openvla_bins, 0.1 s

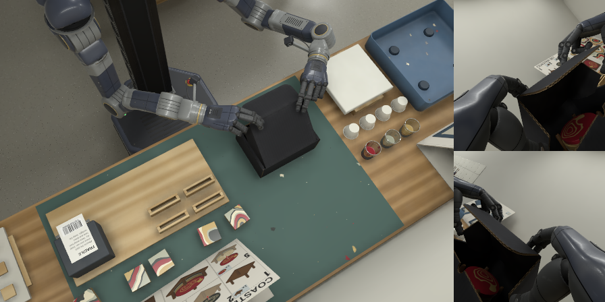R 64 -71 1170, 71 40 58, 67 -12 -73, 76, tips 15 1 124, 24 92 125, 6 92 125, -10 40 66, -22 39 60. L 224 -140 1215, -23 92 32, 14 -30 94, 75, tips 15 -2 124, 23 -91 125, 6 -92 125, -10 -40 66, -21 -39 59. Base. Camera 1211, 3 -36 -93

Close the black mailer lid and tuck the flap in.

124 114 131 128 128 130 202 128 128 128 128 128 128 128 128 128 128 128 128 128 128 128 126 128 129 127 128 126 197 128 128 128 128 128 128 128 128 128 128 128 128 128 128 128 128 128 128
